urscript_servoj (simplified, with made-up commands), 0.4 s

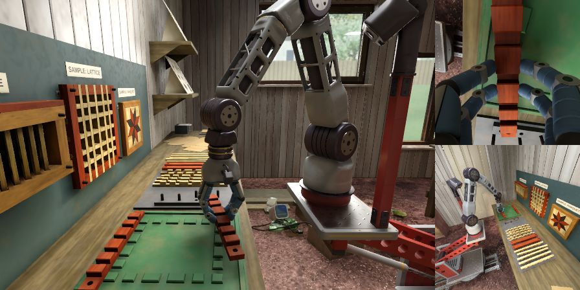R joints -32 19 124 0 37 18, 654 229 932, 0 0 -100, 97 23 0, 26, tips 18 -20 147, 18 22 147, -18 21 146, -18 -21 147. Torso joints 395. Camera 657 808 1245, 1 -97 -23, -100 -1 0
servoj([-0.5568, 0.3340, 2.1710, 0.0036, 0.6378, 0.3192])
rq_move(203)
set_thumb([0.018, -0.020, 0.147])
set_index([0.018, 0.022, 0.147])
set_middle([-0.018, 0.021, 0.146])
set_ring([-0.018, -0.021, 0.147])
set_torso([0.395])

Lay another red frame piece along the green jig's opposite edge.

servoj([-0.6616, 0.3684, 2.1494, 0.0116, 0.6178, 0.6549])
rq_move(233)
set_thumb([0.018, -0.010, 0.143])
set_index([0.018, 0.007, 0.142])
set_middle([-0.018, 0.008, 0.142])
set_ring([-0.018, -0.008, 0.143])
